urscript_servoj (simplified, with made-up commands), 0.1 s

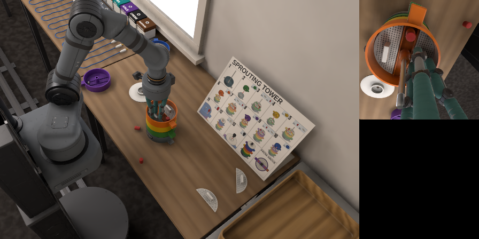R joints -57 88 17 118 -14 52 -14, 411 -25 138, 0 0 -100, -50 -87 0, 21. Torso joints 712. Base. Camera -21 -618 1092, 41 44 -80, 79 -61 8
servoj([-1.0034, 1.5369, 0.3011, 2.0548, -0.2431, 0.9117, -0.2521])
rq_move(212)
set_torso([0.712])
set_base([0.000, 0.000, 0.0000])

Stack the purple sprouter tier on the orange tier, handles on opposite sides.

servoj([-0.9872, 1.5199, 0.2574, 2.0364, -0.2648, 0.9865, -0.2739])
set_base([0.000, 0.000, -0.0001])
